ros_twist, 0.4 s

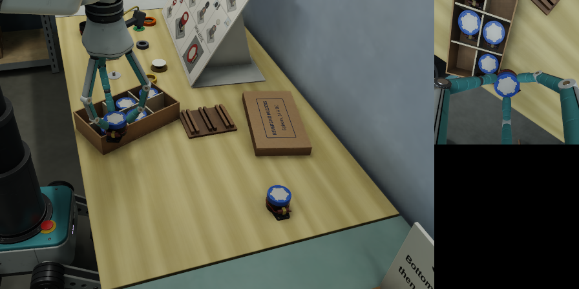R 321 -210 97, -1 0 -100, 31 -95 0, 38, tips 0 -24 199, 22 13 199, -23 14 199. Base. Camera 370 -902 624, 16 74 -66, 98 -16 6

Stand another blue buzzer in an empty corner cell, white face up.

twist: {linear: {x: -0.070, y: 0.145, z: 0.000}, angular: {x: -0.01, y: 0.00, z: -1.27}}
gripper: {position: 0.023}
thumb: {thumb_x: 0.000, thumb_y: 0.000, thumb_z: 0.000}
index: {index_x: 0.000, index_y: 0.000, index_z: 0.000}
middle: {middle_x: 0.000, middle_y: 0.000, middle_z: 0.000}
cmd_vel: {linear: {x: 0.000, y: 0.000}, angular: {z: 0.000}}
